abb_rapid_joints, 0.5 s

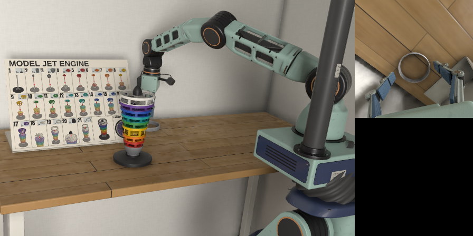R joints -33 70 -30 50 31 66 131, 662 235 794, 1 0 -100, -84 55 -1, 118. Torso joints 313. Base. Camera -768 911 1300, 83 -47 -30, -46 -88 10
MoveAbsJ [-32.6,69.7,-30.3,49.9,30.7,66.3,131.2], vmax, fine, tool0;
g_MoveTo 118.4;
Set_torso [312.9];
Set_base [0.0,0.0,0.0];

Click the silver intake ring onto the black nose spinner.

MoveAbsJ [-32.5,70.5,-30.0,49.9,30.9,65.4,131.1], vmax, fine, tool0;
g_MoveTo 78.4;
Set_base [-0.1,0.2,0.0];
